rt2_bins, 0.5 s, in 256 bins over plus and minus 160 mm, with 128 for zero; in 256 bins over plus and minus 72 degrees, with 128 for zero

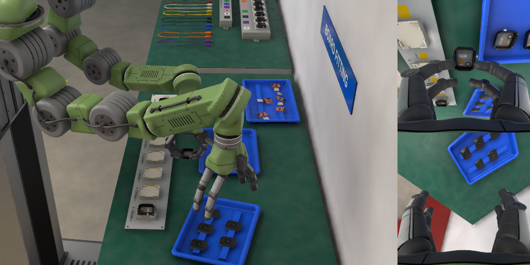R 596 -383 1052, 0 0 -100, 65 76 0, 126, tips 18 -74 147, 18 74 147, -18 74 147, -18 -74 147. L 448 10 866, 1 -13 -99, 100 1 0, 32, tips 18 25 131, 18 -23 131, -18 -18 129, -18 18 129. Base. Camera 653 -1370 1883, -10 83 -55, 99 12 0

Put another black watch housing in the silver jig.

0 128 128 128 128 128 128 0 128 128 128 128 128 128 128 128 128 128 128 128 70 76 132 129 128 50 220 128 126 127 128 131 126 128 131 127 128 125 127 128 128 128
